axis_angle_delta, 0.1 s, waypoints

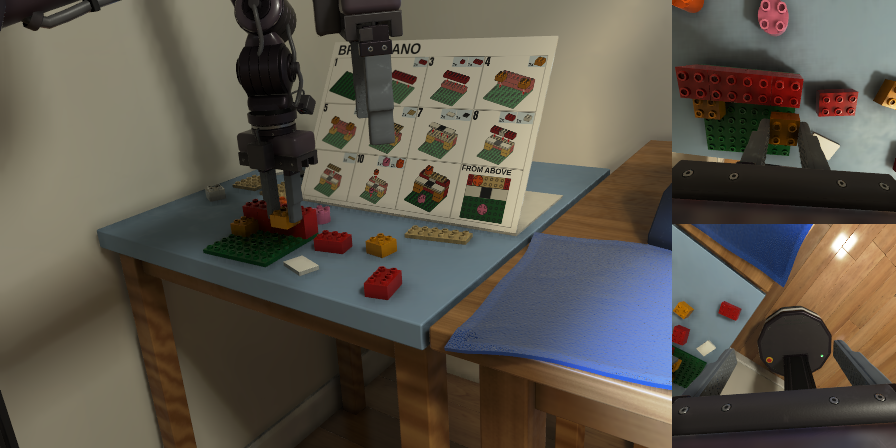R 373 45 1011, 0 0 -100, 0 -100 0, 110. L 262 362 818, 0 0 -100, 78 -63 0, 30. Base. Camera 314 -541 1129, 2 94 -35, 99 -6 -9

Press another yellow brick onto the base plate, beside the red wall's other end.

right position: 0.0 -0.1 0.0; rotation: 0.83 -0.53 -0.17 0.1
left position: 0.0 0.0 -0.4; rotation: 0.13 -0.44 0.89 0.1; gripper: 0.0
base: 0.0 0.0 -0.1
